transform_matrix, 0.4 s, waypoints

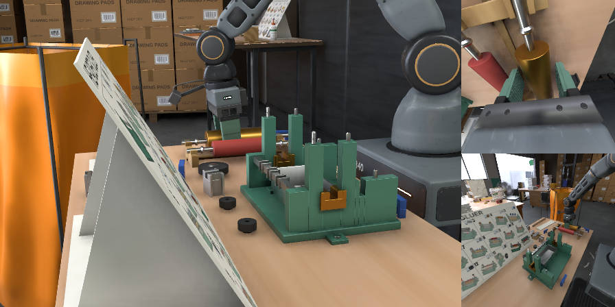R 417 -191 41, -11 0 -99, -1 -100 0, 58. Base. Camera 675 927 297, -22 -94 -25, -97 23 -3
matrix: 0.994 -0.015 -0.105 0.417 -0.014 -1.000 0.004 -0.191 -0.105 -0.003 -0.994 0.041; gripper: 0.058
base: 0.000 0.000 0.000

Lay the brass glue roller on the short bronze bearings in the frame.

matrix: 0.994 -0.015 -0.105 0.417 -0.015 -1.000 0.000 -0.191 -0.105 0.002 -0.994 0.037
